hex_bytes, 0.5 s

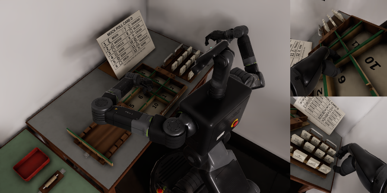R 436 990 1262, -20 97 15, -77 -25 59, 30, tips 15 24 124, 24 70 125, 6 69 125, -10 40 66, -22 39 60. L 19 1119 961, 2 100 0, -62 1 -78, 14, tips 14 -32 125, 23 -61 125, 7 -62 125, -10 -43 58, -22 -42 53. Base. Camera 1150, 0 77 64, 100 -1 0

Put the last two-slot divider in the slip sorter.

800800800800800800AF480080080080080080080080080080080080080080080080C80264B800800800C7D80A81A8008007E38008007E380080182382C80581783B800800800
